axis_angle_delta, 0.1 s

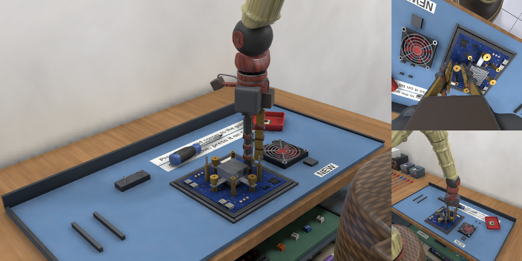R 485 75 66, 0 0 -100, -62 78 0, 25. Camera -304 622 596, 80 -41 -43, -48 -88 -4

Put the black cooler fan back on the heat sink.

position: 0.0 0.0 0.3; rotation: -0.13 0.07 0.99 0.1
